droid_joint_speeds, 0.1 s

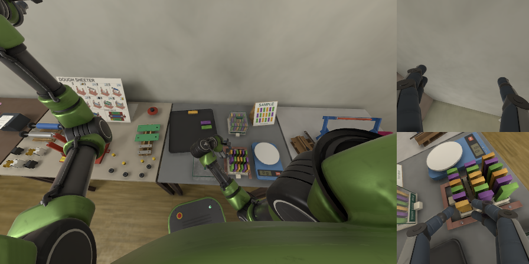R joints -25 -10 119 -64 -98 -154, 374 -266 77, -21 -64 -74, -86 47 -17, 31, tips 0 -25 146, 12 24 147, -12 22 146. L joints 11 63 114 -4 -110 -7, 714 346 728, 94 17 28, 26 16 -95, 126, tips 0 75 145, 12 -74 147, -12 -74 147. Torso joints 589. Base. Head -14 57. Camera 102 -16 781, 53 -13 -84, -24 -97 0

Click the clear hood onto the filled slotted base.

[-0.10, 0.12, 0.06, -0.05, -0.16, -0.12, 0.75, 0.000, 0.000, 0.000, 0.000, 0.000, 0.000, 0.000, 0.000, 0.000, 0.00, 0.00, 0.00, 0.00, 0.00, 0.00, 0.00, 0.000, 0.000, 0.000, 0.000, 0.000, 0.000, 0.000, 0.000, 0.000, 0.000, 0.000, 0.000, 0.00, 0.00, 0.00]
